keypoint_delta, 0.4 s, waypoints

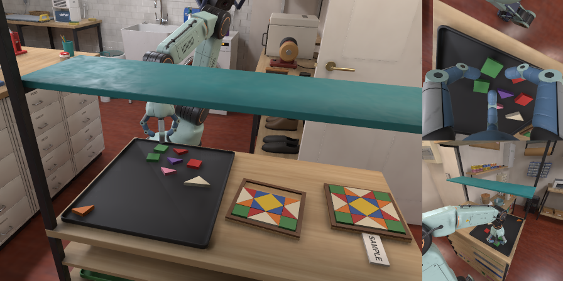R -149 494 944, 1 100 0, 95 0 -32, 48, tips 0 -32 132, 28 16 133, -28 16 132. Base. Camera 547, 2 47 88, 100 -4 0

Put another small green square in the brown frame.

R501500501504499498496499501t500500500i500500500m500500500 B498499507
